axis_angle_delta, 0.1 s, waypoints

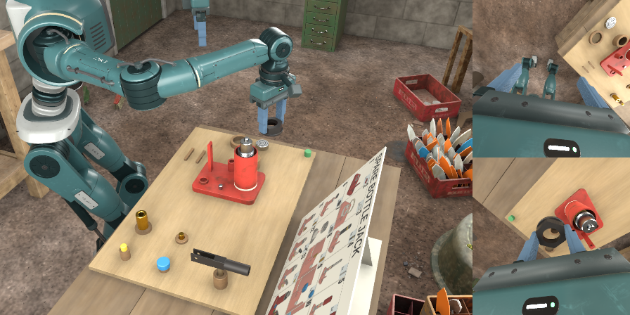R 548 -397 186, 0 0 -100, -84 -55 0, 49. L 413 -54 287, 0 0 -100, 0 -100 0, 110. Base. Camera 296 -1338 828, 14 78 -61, 99 -17 0

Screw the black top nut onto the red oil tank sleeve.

right position: -4.1 -1.9 2.0; rotation: -0.01 0.00 1.00 17.5; gripper: 3.4
left position: 0.0 0.0 0.0; rotation: 0.34 -0.94 -0.05 0.1
base: 0.0 0.0 0.0
